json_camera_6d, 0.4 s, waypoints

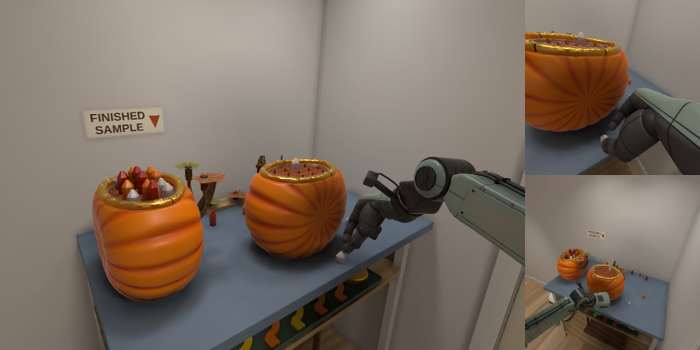R 198 152 673, -44 83 34, 16 -30 94, 8, tips 20 37 148, 21 76 150, 8 52 89, -13 49 80. Base. Camera 414, 2 -95 -31
{"arm": {"position": [0.198, 0.152, 0.673], "rotation": [-0.885, -0.465, 0.001, 0.160, -0.304, 0.939], "gripper": 0.008, "thumb": [0.020, 0.037, 0.148], "index": [0.021, 0.076, 0.150], "middle": [0.008, 0.052, 0.089], "ring": [-0.013, 0.049, 0.080]}, "base": [0.000, 0.000, 0.000]}

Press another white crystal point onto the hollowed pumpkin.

{"arm": {"position": [0.194, 0.160, 0.679], "rotation": [-0.885, -0.465, 0.000, 0.159, -0.304, 0.939], "gripper": 0.011, "thumb": [0.020, 0.034, 0.148], "index": [0.021, 0.079, 0.150], "middle": [0.008, 0.052, 0.089], "ring": [-0.013, 0.049, 0.080]}, "base": [0.000, 0.000, 0.000]}
